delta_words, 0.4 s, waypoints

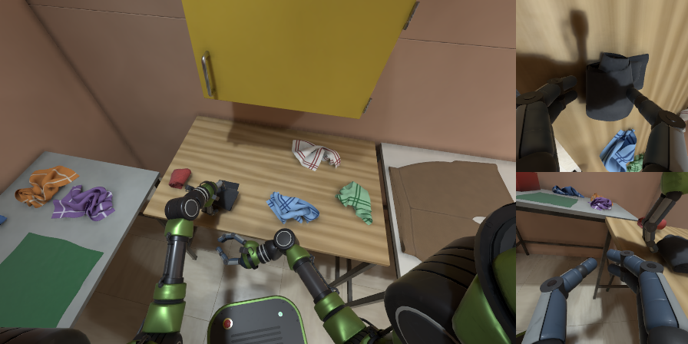R -129 795 246, -92 21 34, 29 -26 92, 14, tips 0 -16 145, 12 15 147, -12 15 147. L -157 775 420, 16 93 33, 41 -36 84, 71, tips 0 44 145, 12 -43 146, -12 -43 147. Base. Head -9 54. Camera 1595, 0 81 58, 100 0 0

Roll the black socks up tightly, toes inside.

Rt500499501i500500500m500499500 L left 1 down 3 near 1 tipaway 3 tipright 1 open 1t500500500i500499500m500499500 B500500500 E500500
